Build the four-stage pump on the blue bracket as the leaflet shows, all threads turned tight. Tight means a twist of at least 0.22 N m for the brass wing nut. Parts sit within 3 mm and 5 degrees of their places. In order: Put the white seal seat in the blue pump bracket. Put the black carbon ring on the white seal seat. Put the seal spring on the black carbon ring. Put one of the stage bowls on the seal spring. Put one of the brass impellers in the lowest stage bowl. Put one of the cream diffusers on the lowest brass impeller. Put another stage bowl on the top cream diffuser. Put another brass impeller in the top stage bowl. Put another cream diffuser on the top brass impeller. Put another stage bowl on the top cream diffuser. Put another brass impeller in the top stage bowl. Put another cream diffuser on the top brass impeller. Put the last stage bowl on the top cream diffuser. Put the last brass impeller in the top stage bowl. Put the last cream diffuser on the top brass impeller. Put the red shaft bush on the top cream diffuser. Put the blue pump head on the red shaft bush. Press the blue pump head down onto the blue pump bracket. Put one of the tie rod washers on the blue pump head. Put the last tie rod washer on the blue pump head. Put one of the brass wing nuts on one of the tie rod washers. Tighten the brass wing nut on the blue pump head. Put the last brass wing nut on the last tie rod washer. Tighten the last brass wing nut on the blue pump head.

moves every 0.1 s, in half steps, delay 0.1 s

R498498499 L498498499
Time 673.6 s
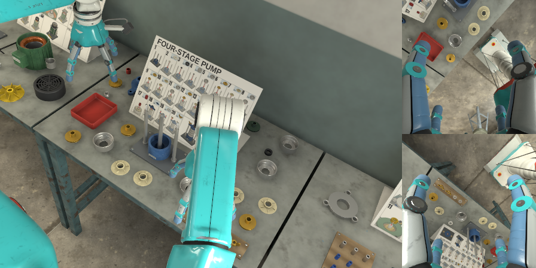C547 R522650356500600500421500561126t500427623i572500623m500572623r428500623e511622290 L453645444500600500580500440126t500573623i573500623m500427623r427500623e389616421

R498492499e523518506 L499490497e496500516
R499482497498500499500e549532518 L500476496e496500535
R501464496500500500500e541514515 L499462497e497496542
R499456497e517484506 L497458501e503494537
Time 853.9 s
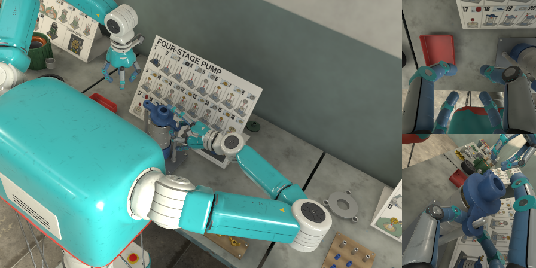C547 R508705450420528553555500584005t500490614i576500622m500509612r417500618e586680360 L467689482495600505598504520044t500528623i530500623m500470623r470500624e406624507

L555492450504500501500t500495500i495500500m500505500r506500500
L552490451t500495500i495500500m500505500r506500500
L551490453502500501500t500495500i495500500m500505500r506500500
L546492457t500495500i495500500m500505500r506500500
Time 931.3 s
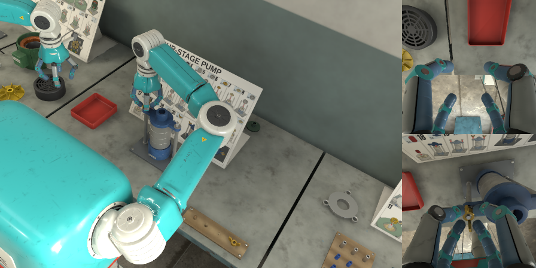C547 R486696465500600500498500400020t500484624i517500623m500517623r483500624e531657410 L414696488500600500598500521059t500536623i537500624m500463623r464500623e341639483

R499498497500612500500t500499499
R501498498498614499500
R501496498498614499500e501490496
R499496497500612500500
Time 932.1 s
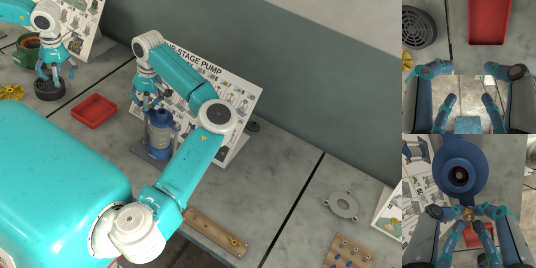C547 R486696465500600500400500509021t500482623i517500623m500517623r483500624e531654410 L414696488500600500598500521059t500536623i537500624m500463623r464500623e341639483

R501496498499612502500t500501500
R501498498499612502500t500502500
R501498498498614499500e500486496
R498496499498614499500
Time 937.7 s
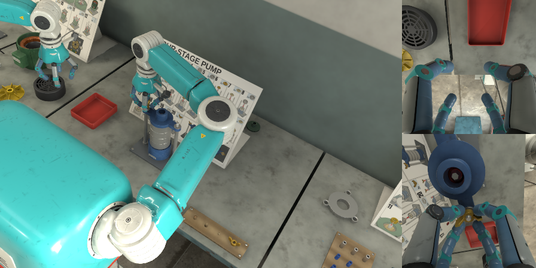C547 R486696465500600500401500516020t500483623i517500623m500516623r483500623e531651409 L413696488500600500598500521059t500536623i537500624m500463623r464500623e341639483

R501498498500610500500e502486494
R501496498500610500500r501500500
R499496497500612500500
R499498497500612500500i498500499
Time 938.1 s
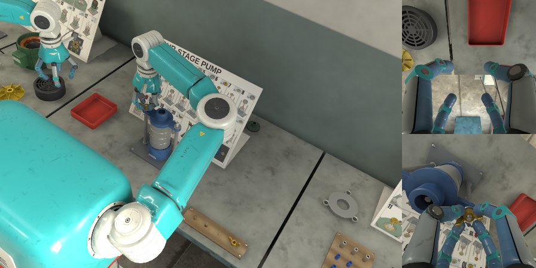C547 R486696465500600500444500583020t500483623i517500624m500516623r483500623e531649409 L414696488501600500598499521059t500536623i537500624m500463623r464500623e341639483

R501498498498610499500e498484495
R499496497500610500500
R498496499500612500500r501500500
R498496499499610502500e494484498
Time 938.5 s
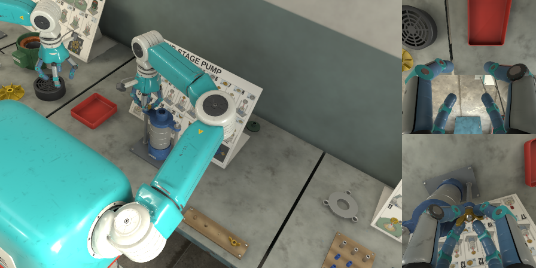C547 R486696465501600500522500598020t500483623i517500623m500516623r483500623e530646408 L413696488500600500598500521059t500536623i537500624m500463623r464500623e341639483

R499498497499610502500
R499498497500610500500
R499496497500612500500e493478495
R499496497500612500500
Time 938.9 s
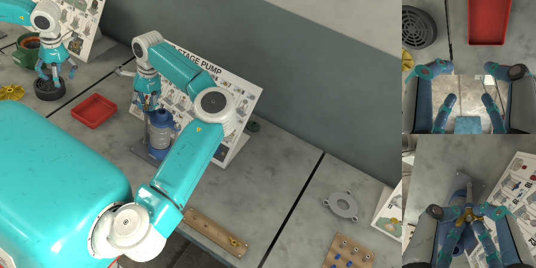C547 R486697465500600500586500551020t500483623i517500623m500516623r483500623e529643407 L414696488500600500598500521059t500536623i537500624m500463623r464500623e341639483

R500494500500600500500
R501478498500550500500
R499462497500492500500
R499470497500438500500
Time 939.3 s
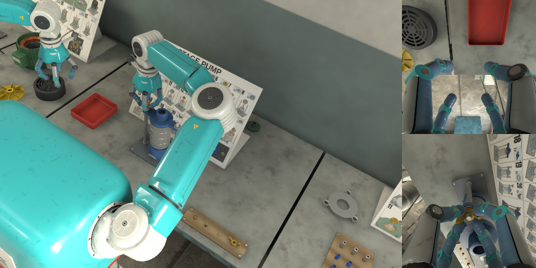C547 R486695465500600500600500490020t500483623i517500623m500516623r483500623e528639406 L414696488500600500598500521059t500536623i537500624m500463623r464500623e341639483

R498488499500406500500e503512503
R500498500500392500500i501500500r499500500e505516504
R500498500502390501500
R499498497502390501500
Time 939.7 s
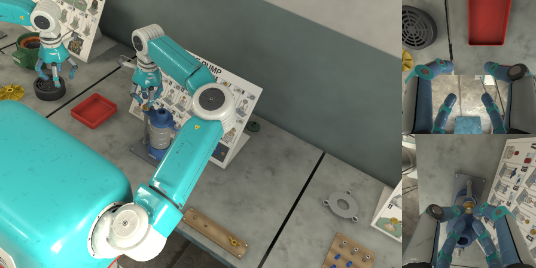C547 R486691465500600500588500548020t500483623i516500623m500516623r484500623e528640407 L414696488500600500598500521059t500536623i537500624m500463623r464500623e341639483

R499498497501390498500e503514503
R498498499501390498500
R498496499500392500500
R501496498500390500500
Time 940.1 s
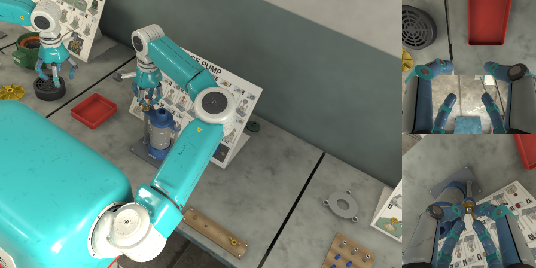C547 R486691465500600500526500597020t500483623i517500623m500516623r483500623e529644408 L413696488500600500598500521059t500536623i537500624m500463623r464500623e341639483

R499498497500390500500e500512504
R498498499502390501500
R498498499502390501500
R499498497500390500500e501512503
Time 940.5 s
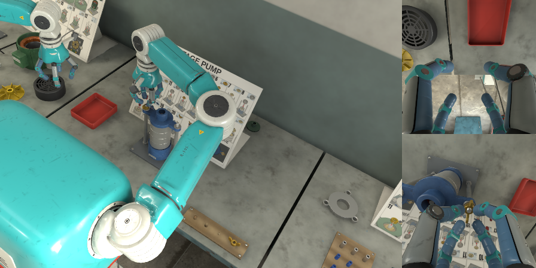C547 R486691465500600500448500586020t500483623i517500623m500516623r483500623e530647409 L413696488501600500598500521059t500536623i537500624m500463623r464500623e341639483

R499496497501390498500
R498496499503390499500
R499498497502390501500
R501498498500392500500e502508501
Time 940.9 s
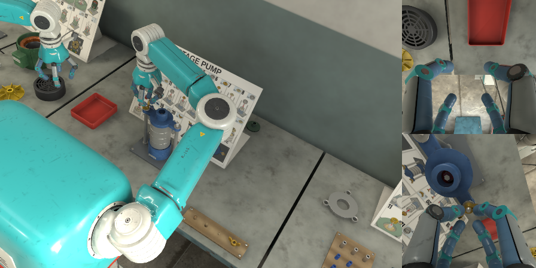C547 R486691465500600500402500522020t500483623i517500623m500516623r483500623e530650409 L413696488500600500598500521059t500536623i537500624m500463623r464500623e341639483

R500496500501392498500
R498496499501390498500
R499498497500390500500
R499498497500390500500e503506499
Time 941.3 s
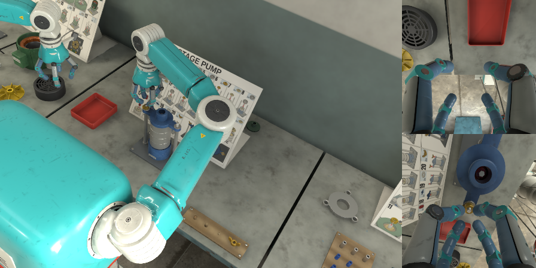C547 R486691465501600500417501445020t500483623i517500623m500516623r483500623e530652410 L413696488501600500598499521059t500536623i537500624m500463623r464500623e341639483

R498498499502390501500
R498496499502390501500
R501498498500398500500
R501498498500436500500
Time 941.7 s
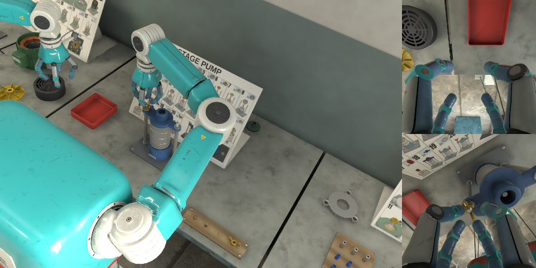C547 R486691465500600500483500402020t500483623i517500623m500516623r483500623e530654410 L413696488501600500598500521059t500536623i537500624m500463623r464500623e341639483

R499498497500476500500
hold
hold
R498516499500502500500
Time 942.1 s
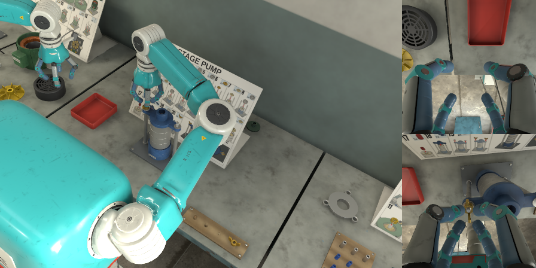C547 R486692465500600500512500401020t500483623i517500623m500516623r483500623e530655411 L414696488500600500598500521059t500536623i537500624m500463623r464500623e341639483

R500534500500512500500
R500526500500550500500e504508500
R499508497500588500500e503492497
R499496497500606500500
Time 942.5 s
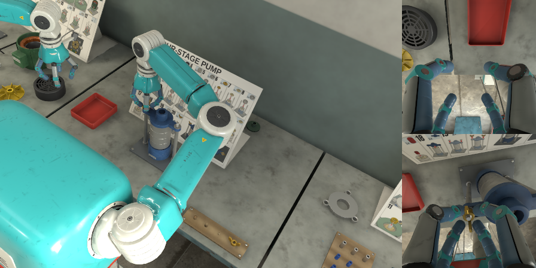C547 R486697465500600500496500400020t500483623i517500623m500516623r483500623e531657411 L414696488500600500598500521059t500536623i537500624m500463623r464500623e341639483

R499496497500610500500
R500498500500612500500i499500500m500499499r502500499
R499498497500612500500t500504498i494500497m500493497r507500497
R499496497498612499500t500507497i490500495m500489495r511500495e499486497
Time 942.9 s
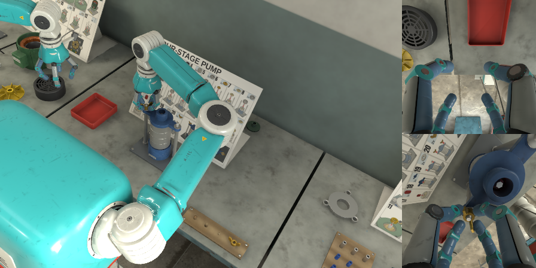C547 R486697465500600500419500441021t500483623i516500623m500517623r484500623e531655410 L414696488500600500598500521059t500536623i537500624m500463623r464500623e341639483

R501496498498612499500t500504499i495500498m500493498r506500498
R501496498500612500500m500496499r503500499
R499498497500612500500
R501500498498612499500t500501499i501500501
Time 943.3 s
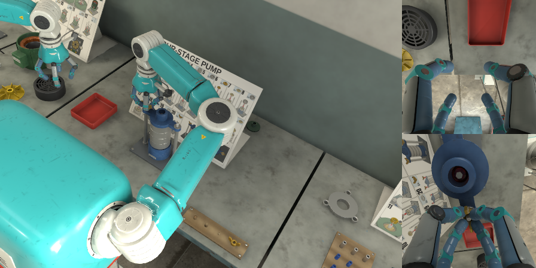C547 R486696465500600500400500509014t500485622i510500620m500513622r488500621e531653410 L413696488501600500598499521059t500536623i537500624m500463623r464500623e341639483

R500500500498612499500t500500499i502500502m500498499r501500500e497484497
R501498498500610500500i503500501r499500500
R501498498500608500500t500499500i504500502m500499499
R501500498500590500500m500500499r498500501
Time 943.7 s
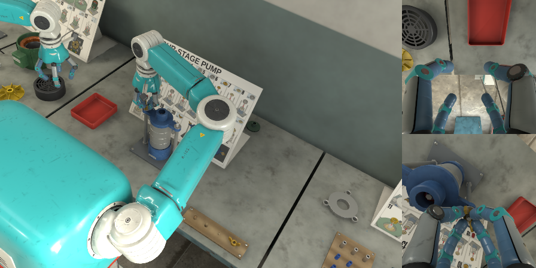C547 R486696465500600500438500579015t500485622i511500620m500513622r488500621e531651409 L413696488500600500598500521059t500536623i537500624m500463623r464500623e341639483

R501498498500572500500t500501500i499500500m500497499r501500500
R501498498500562500500t500503499i496500498m500494498r504500499
R501498498500560500500m500494497r504500498
R501500498500546500500t500504499i496500498m500493497r504500498
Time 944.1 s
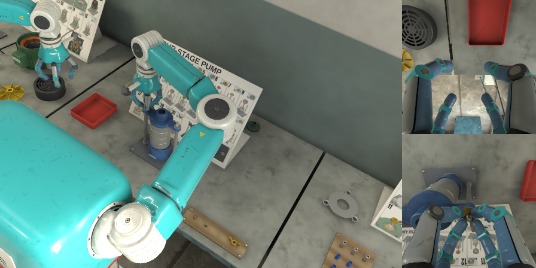C547 R486696465500600500491500600016t500484622i512500621m500514622r488500621e531650409 L413696488501600500598500521059t500536623i537500624m500463623r464500623e341639483

R501500498500530500500i498500499m500494497
R501498498500522500500t500503499i499500500m500495498r502500499
R501498498500492500500r503500499
hold
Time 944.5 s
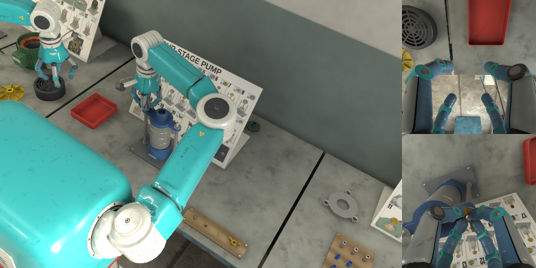C547 R486696465500600500516500599016t500485622i510500620m500514622r489500621e531649409 L413696488501600500598499521059t500536623i537500624m500463623r464500623e341639483

Rm500494498
hold
hold
R498478499t500501500i501500501m500497499r500500501
R502460494i502500501m500498499r499500501
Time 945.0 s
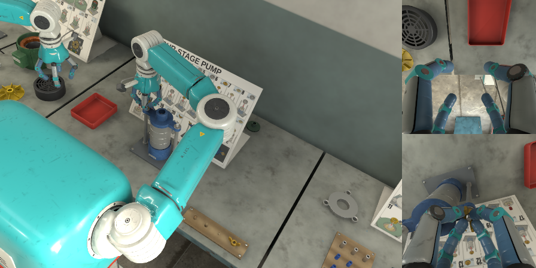C547 R486696465500600500509500600015t500485622i510500620m500514623r489500621e530649409 L413696488501600500598500521059t500536623i537500624m500463623r464500623e341639483

R515456476500508500500t500499500i504500501m500500499r497500501
R532466452500516500500t500496500i508500501m500505500r493500501
R548476432500524500500t500493501i509500502m500509501r490500502
R558484419500528500500i508500502e572482433
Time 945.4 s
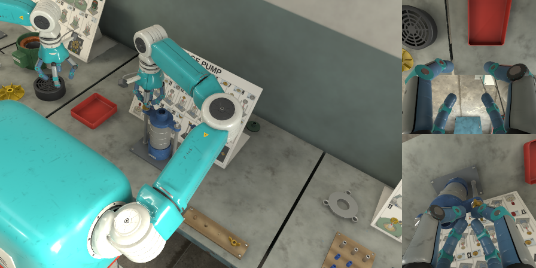C547 R490689461500600500514500599017t500484622i514500622m500514622r487500622e535646405 L413696488501600500598499521059t500536623i537500624m500463623r464500623e341639483

R561494414500530500500
R561506414500532500500
R562520418500534500500i501500500
R561532422497532501500
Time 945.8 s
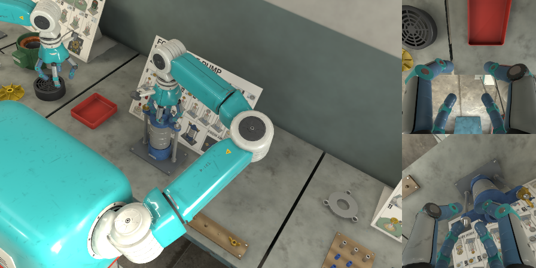C547 R502688443501600501536499593029t500479623i521500623m500521623r479500623e550644389 L413696488501600500598500521059t500536623i537500624m500463623r464500623e341639483

R561538422497532501500
R561538422498532499500
R562538423500532500500
R562538423500532500500
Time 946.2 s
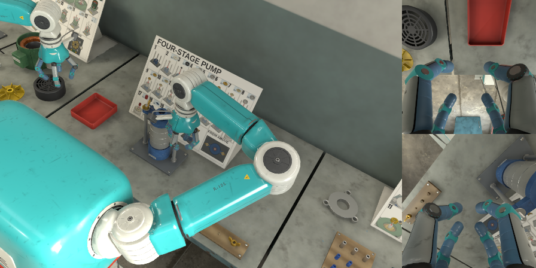C547 R516696426500600500557499582030t500478623i522500623m500521623r479500623e562647371 L414696488501600500598500521059t500536623i537500624m500463623r464500623e341639483

R562540425500532500500e525510398
R559540426498532499500e518510398
R561542427500532500500e508510396
R562544425500532500500
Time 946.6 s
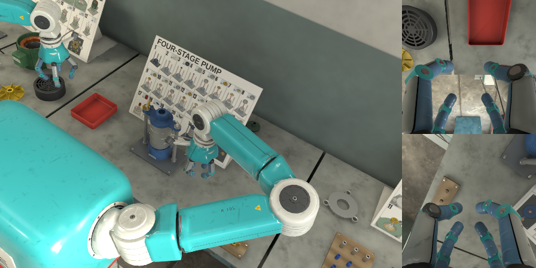C547 R531707408500600500577499564030t500478623i522500623m500521623r479500623e568651343 L414696488501600500598499521059t500536623i537500624m500463623r464500623e341639483

R562544425500532500500
R561542427500532500500
R561542427500532500500
R560544428498532499500
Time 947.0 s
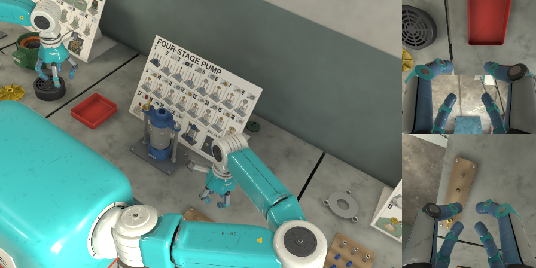C547 R542715394500600501589500546030t500478623i522500623m500521623r479500623e566652327 L414696488500600500598500521059t500536623i537500624m500463623r464500623e341639483

R556544433498530499500
R550540444500526500500
R537536456500520500500
R524532470500512500500
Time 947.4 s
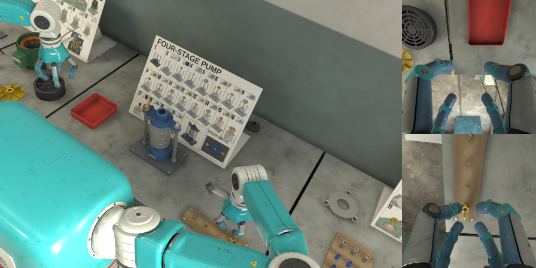C547 R554725380500600500597500526030t500478623i522500623m500521623r479500623e561651311 L414696488501600500598500521059t500536623i537500624m500463623r464500623e341639483

R512518485500506500500
hold
hold
R498498499
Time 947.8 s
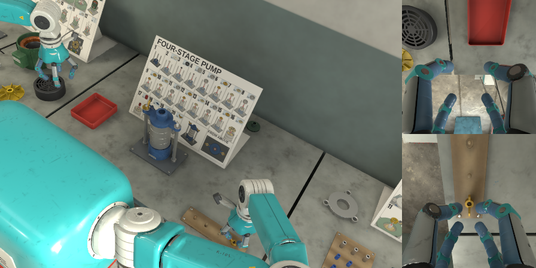C547 R558730376500600500598500520030t500478623i522500623m500521623r479500623e560651308 L413696488500600500598500521059t500536623i537500624m500463623r464500623e341639483

hold
hold
hold
R500500500
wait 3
R499518497
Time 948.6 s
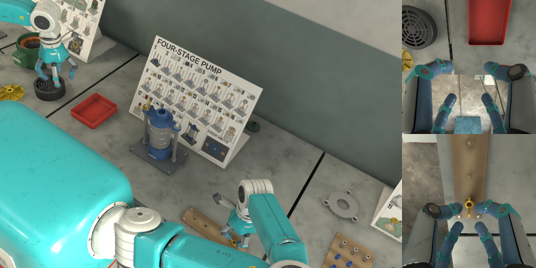C547 R558730377500600500598500520030t500478623i522500623m500521623r479500623e560651309 L414696488500600500598500521059t500536623i537500624m500463623r464500623e341639483

R499538497500502500500
R499542497
R500534500t500504500i496500500m500496500r505500500
R498522499t500509500i491500500m500491500r509500500
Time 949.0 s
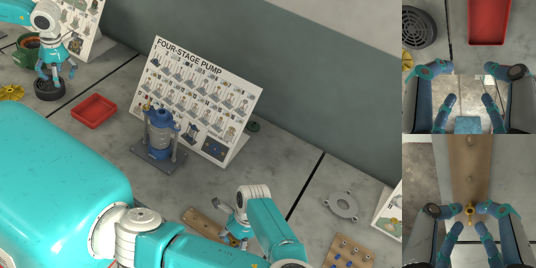C547 R558737376500600500598500519030t500478623i522500623m500521623r479500623e561653310 L414696488500600500598500521059t500536623i537500624m500463623r464500623e341639483

R498514499t500504499i494500498m500494498r506500498
R500506500t500503500i497500500m500497500r503500500
R501502498t500505500i495500500m500495500r504500500
Rt500504501i496500501m500497501
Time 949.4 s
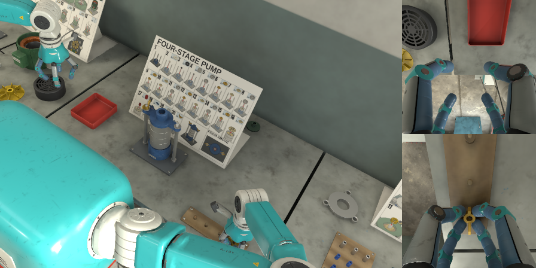C547 R558741376500600500598500519017t500485623i515500623m500515623r485500623e562655312 L414696488500600500598500521059t500536623i537500624m500463623r464500623e341639483

Rt500501500i499500500m500499500r501500500
Rt500503497i494500496m500494496r506500496
Rt500507496i489500494m500489494r511500494
R498500499t500509495i487500493m500487493r513500493
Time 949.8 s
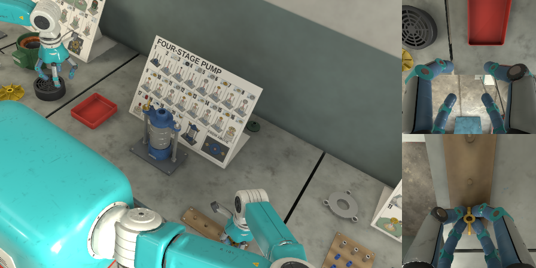C547 R558741376500600500598500519014t500486623i514500623m500514623r487500623e562655312 L413696488501600500598500521059t500536623i537500624m500463623r464500623e341639483

Rm500489494r511500494
R497482501500496500500
R497452503500490500500
R491432514501480498500m500489494
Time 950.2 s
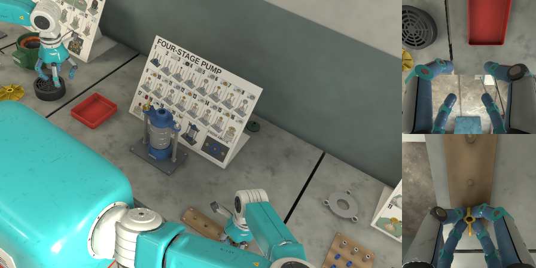C547 R558740376500600500598500520012t500487623i513500623m500513622r488500622e562655312 L414696488500600500598500521059t500536623i537500624m500463623r464500623e341639483

R481428529501470498500
R471436543500462500500
R464446553499460502500e519498546
R460450558500462500500e521500563
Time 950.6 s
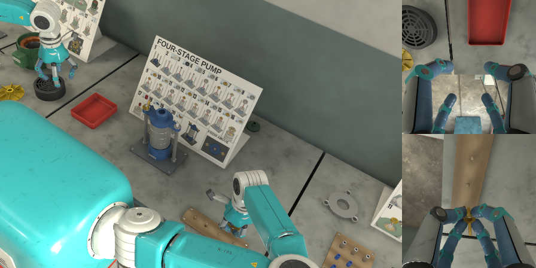C547 R554726382501600500592499539012t500487623i513500623m500513622r488500622e562652313 L413696488500600500598500521059t500536623i537500624m500463623r464500623e341639483

R461452560500462500500e521502570
R461454560500462500500e519500571
R459454559500462500500
R458454561500462500500
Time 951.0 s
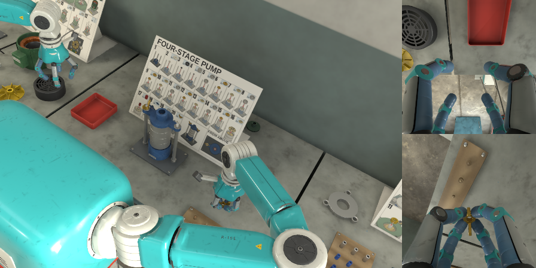C547 R546716395500600500577500564012t500487623i513500623m500513622r488500622e567652327 L414696488500600500598500521059t500536623i537500624m500463623r464500623e341639483

R458456561500460500500
R458458561500462500500
R456458561500462500500
R456458563502462501500
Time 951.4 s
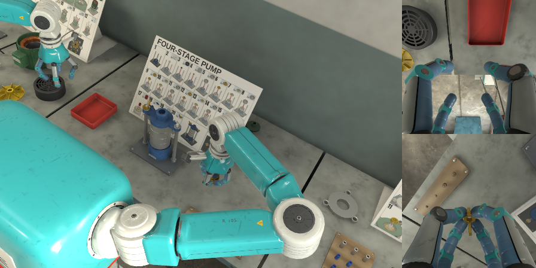C547 R537707409500600500555500583012t500487623i513500623m500513622r488500622e568651344 L414696488500600500598500521059t500536623i537500624m500463623r464500623e341639483

R456460563502462501500
R456462563500462500500
R455466564500460500500e477488579
R457470565502460501500e472486575
